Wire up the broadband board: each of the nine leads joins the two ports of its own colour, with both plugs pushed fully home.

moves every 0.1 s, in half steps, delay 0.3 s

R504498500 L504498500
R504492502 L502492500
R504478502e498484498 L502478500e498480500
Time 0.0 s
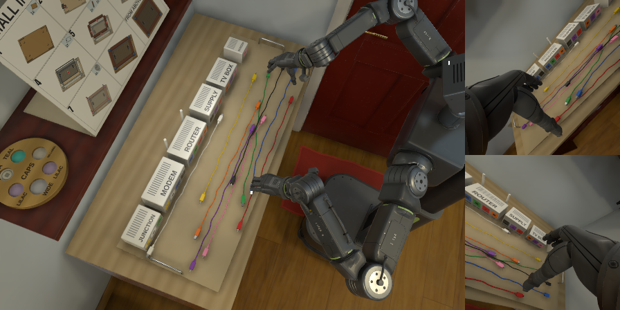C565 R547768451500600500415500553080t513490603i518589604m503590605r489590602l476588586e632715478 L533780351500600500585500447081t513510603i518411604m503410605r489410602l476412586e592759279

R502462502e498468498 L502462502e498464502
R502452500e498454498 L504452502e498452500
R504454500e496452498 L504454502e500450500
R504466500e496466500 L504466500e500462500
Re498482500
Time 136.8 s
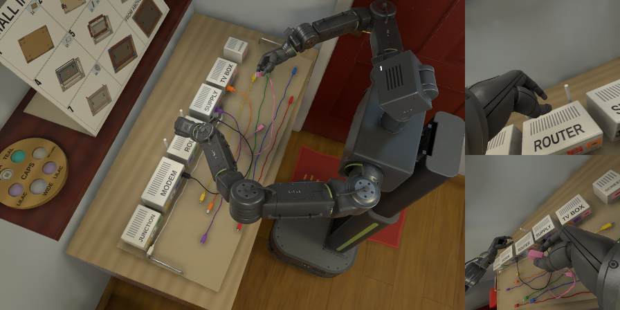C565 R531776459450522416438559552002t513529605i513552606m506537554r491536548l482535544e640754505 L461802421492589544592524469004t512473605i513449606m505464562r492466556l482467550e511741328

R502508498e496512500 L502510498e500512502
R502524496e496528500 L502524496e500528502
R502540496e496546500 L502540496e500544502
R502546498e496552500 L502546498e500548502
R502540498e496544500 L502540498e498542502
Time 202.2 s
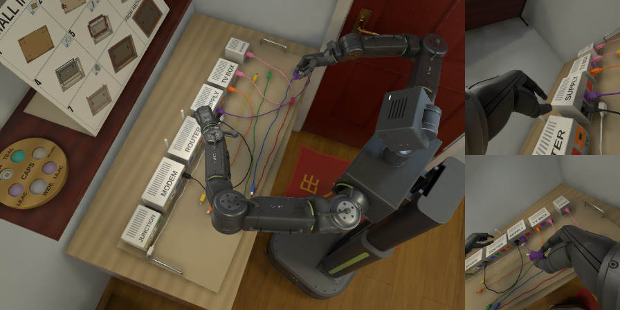C565 R566779463439547437453542578002t513528604i513550605m506538552r491536547l482535543e679759474 L481802435486588544526547416003t513472605i513449606m505464562r492466556l482467550e500746325

hold
hold
hold
hold
hold
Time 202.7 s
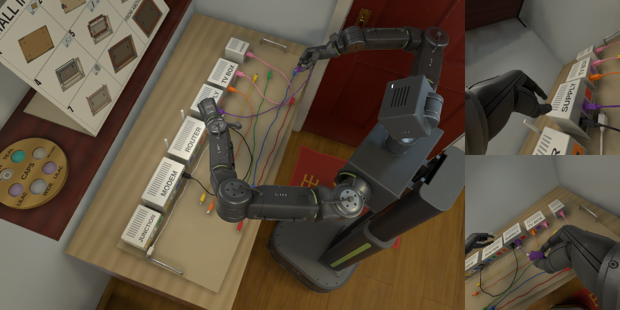C565 R568779467439548437453542578002t513528604i513550605m506538552r491536547l482535543e681759478 L483802439486588545526547416003t513472605i513449606m505464562r492466556l482467550e502746330

hold
hold
hold
hold
R484514505496506498500t502516494i503483492 L505500512
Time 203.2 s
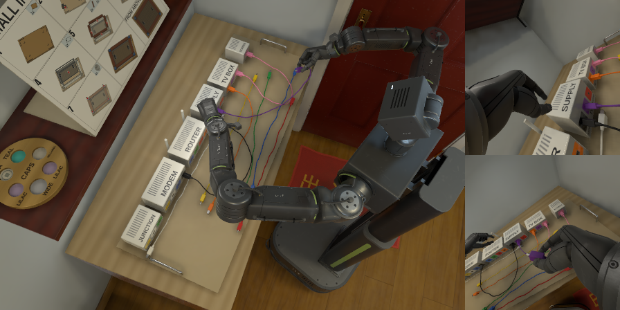C565 R568779468439548437453542578002t513528604i513550605m506538552r491536547l482535543e681759478 L483802439486588545526547416003t513472605i513449606m505464562r492466556l482467550e502746330

R467530512492510496500t503523490i505476488m500500501 L508502528
R447550521488518495500i505476488 L511504545
R433564526484524493500t503525489i505475488 L513506557
R424576531479528491500 L516506567
R416582531477532489500 L518508575
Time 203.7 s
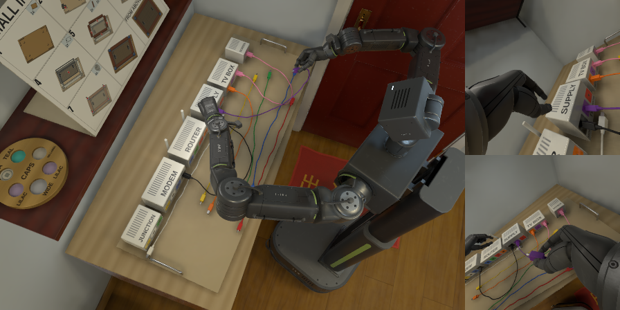C565 R563783469436546438457546578002t513529604i513549605m506538553r491536547l482535543e677762480 L484803443486588545526547416003t513472605i513449606m505464562r492466556l482467550e503747334

R414584533475536489500 L521510581
R414584531475538489500 L521514585
R418582531475538489500 L521516585502502500500
R424580529475538487500e407542493 L521520585
R429576526475538487500e411536489 L523526583
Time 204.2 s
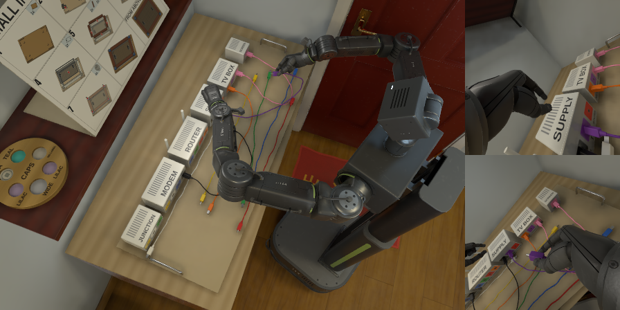C565 R546799477427541446478561576002t513529604i513549605m506538553r491536547l482535543e659773483 L487805459486588545526547415003t513472605i513449606m505464562r492466556l482467550e505749350

R433572524475538489500 L521530581
R437568522473538490500 L520538575
R443564519473538488500 L518544569
R449558517473538488500 L515548555
R453554515475536489500 L513548543500502502500
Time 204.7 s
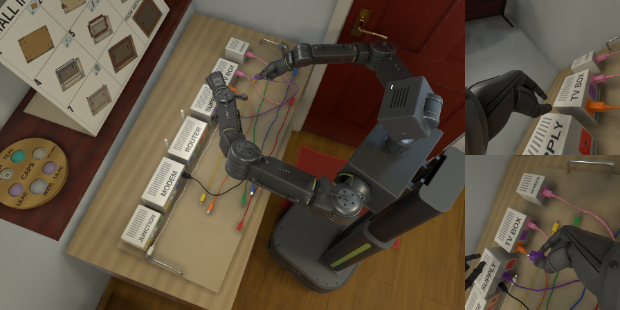C565 R530815483418539459502575566002t513529604i513549605m506538553r491536547l482535543e642781481 L491811476487588545525547415003t513472605i513449606m505464562r492466556l482467550e512755368

R461548512479532491500 L508546528
R467542510486524493500 L505542516
R471538510492516494500 L504534506
R474536508 L504528500
R482526507 L502524500
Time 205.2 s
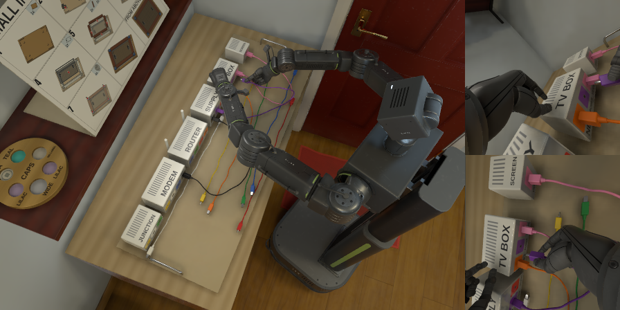C565 R521827487412539472522584549002t513529604i513549605m506538553r491536547l482535543e628786476 L493821486487588545524547415002t513471604i513449606m505464562r492466556l482467550e521764379

R490516505 Lt500509503
Lt500513504
Lt500517505
Lt499520506
Lt499522506
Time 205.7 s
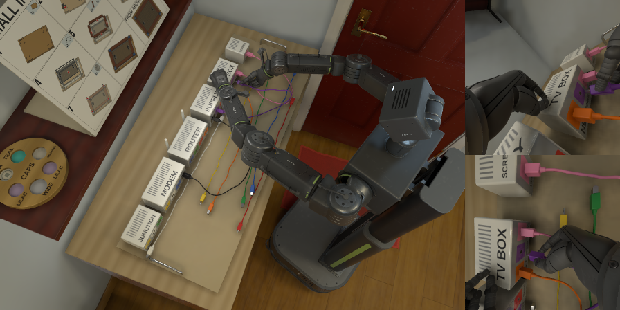C565 R517832489412540475525585547002t513529604i513549605m506538553r491536547l482535543e623787473 L493823486487588545524547415000t513461601i513449606m505464562r492466556l482467550e523767380

Lt499525506
Lt499527506
R496500502 Lt499529506
Lt499531505
Lt499533505
Lt499534504
Lt498536504
Lt498538503
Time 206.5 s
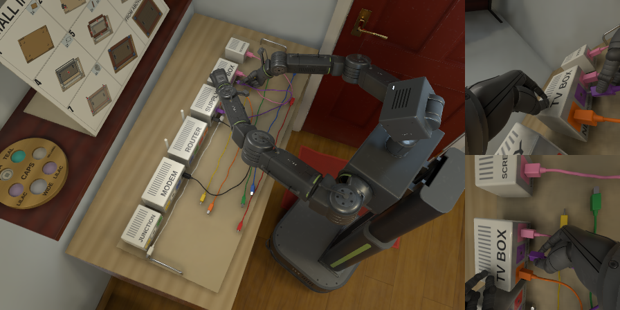C565 R517832489412540475525585547002t513529604i513549605m506538553r491536547l482535543e623787473 L493822486487588546524548416000t513462602i513449606m505464562r492466556l482467550e523767380

Lt498539503
R494502500 L502518496
R488504505 L502520496t499539503
R484504505498500498500
R484502505 L502522496
R488502505 L502524496498500498500
R490502503500500500500
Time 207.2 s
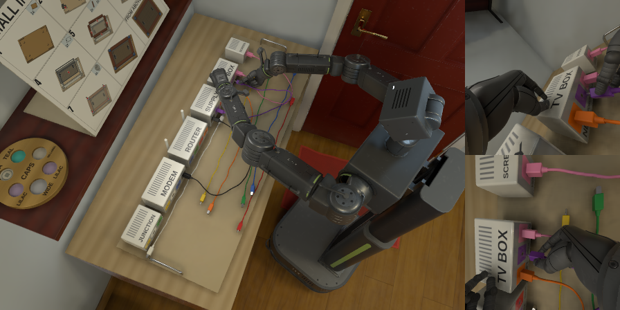C565 R516832489412540475525585547002t513529604i513549605m506538553r491536547l482535543e621787472 L493822487486588546524548416000t513464602i513449606m505464562r492466556l482467550e523767381

R490502505 Lt500539503
R490500505 L502522496t500540503
R490500503
hold
hold
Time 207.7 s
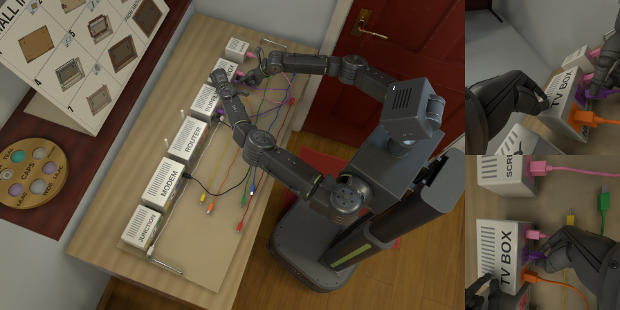C565 R514832490412540475526585546002t513529604i513549605m506538553r491536547l482535543e618787471 L493822487487588546525548416000t513463602i513449606m505464562r492466556l482467550e523767381

R494500500 Lt501540503
hold
Lt501541503
hold
R494500500498504494500 Lt502541503
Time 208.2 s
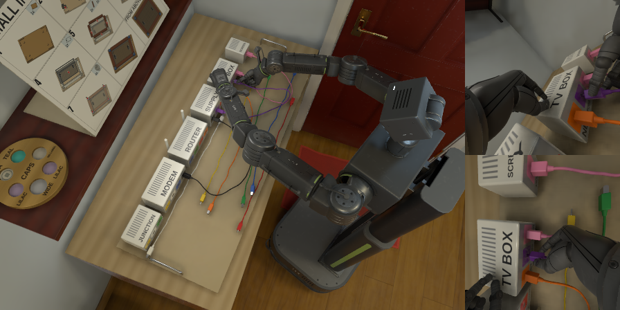C565 R514832491412541475526585546002t512529604i513549605m506538553r491536547l482535543e618787471 L493822487487588546525548416000t513464602i513449606m505464562r492466556l482467550e523767381

R492498500495508488500 L502524496
R490498501493510486500
R488498501493508486500
R486498501495508488500 L502526496t502542503
R484498501495508488500
R482496499495508488500
